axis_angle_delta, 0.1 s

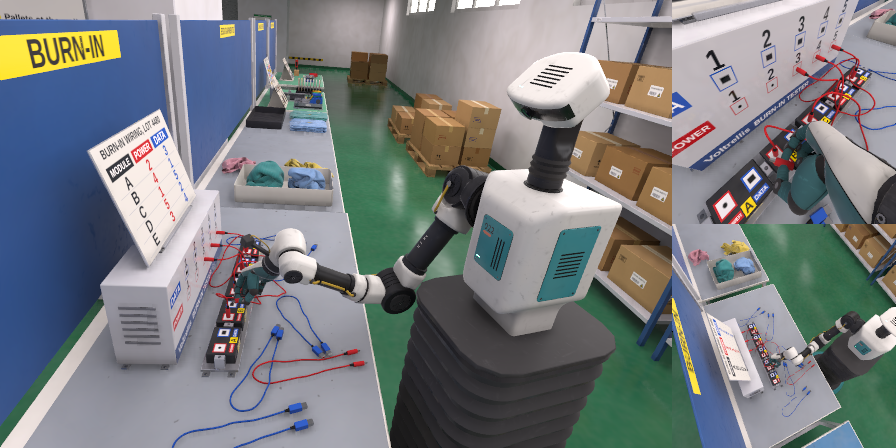R 537 -324 941, 46 32 -83, 20 -94 -26, 0, tips 18 35 106, 20 56 108, 7 45 63, -11 43 56, -22 42 51. Base. Camera 607 555 1619, -31 -84 -44, -95 31 8

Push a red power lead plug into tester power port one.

position: 3.7 -1.8 0.5; rotation: 0.17 0.07 -0.98 14.2; gripper: 0.0; thumb: 0.2 1.7 -1.0; index: 0.2 -1.6 -1.1; middle: 0.0 0.0 0.0; ring: 0.0 0.0 0.0; little: 0.0 0.0 0.0
base: 0.0 0.0 0.0
